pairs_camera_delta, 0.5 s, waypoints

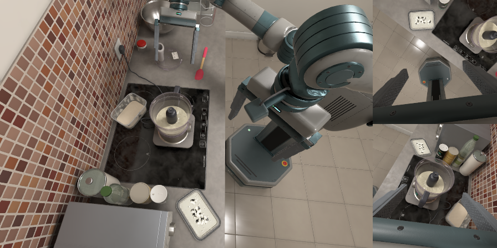R -45 -251 731, -10 92 37, -98 -3 -19, 128. L 162 25 451, -1 42 91, -64 -70 32, 128. Camera 946, 2 -42 -91

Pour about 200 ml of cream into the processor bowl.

R: position x=-47 y=+58 z=+3 rotation rx=+1.0 ry=+11.3 rz=+8.1 | L: position x=+0 y=+0 z=+0 rotation rx=+0.1 ry=-0.1 rz=+0.0
